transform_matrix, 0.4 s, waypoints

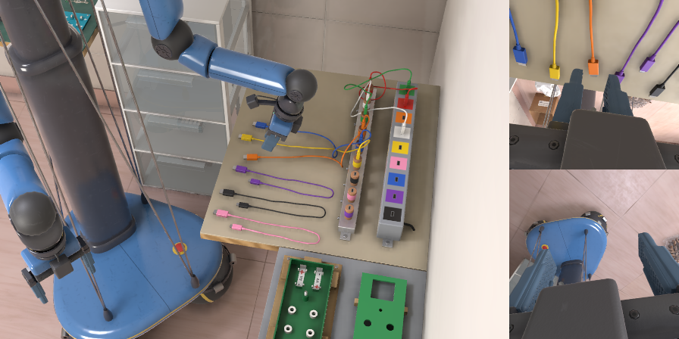R 441 -262 221, 0 0 -100, 0 -100 0, 94. L 314 346 79, -28 -21 -94, 63 -78 -1, 26. Base. Camera 1222 -356 1387, -51 37 -78, 62 79 -3
right matrix: 1.000 0.000 0.004 0.441 0.000 -1.000 0.000 -0.262 0.004 0.000 -1.000 0.221; gripper: 0.094
left matrix: 0.729 0.627 -0.275 0.314 0.592 -0.779 -0.207 0.346 -0.344 -0.012 -0.939 0.079; gripper: 0.026
base: 0.000 0.000 0.000

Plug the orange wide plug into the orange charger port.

right matrix: 1.000 0.000 0.004 0.441 0.000 -1.000 0.000 -0.261 0.004 0.000 -1.000 0.221
left matrix: 0.700 0.626 -0.344 0.313 0.563 -0.780 -0.274 0.341 -0.440 -0.002 -0.898 0.064
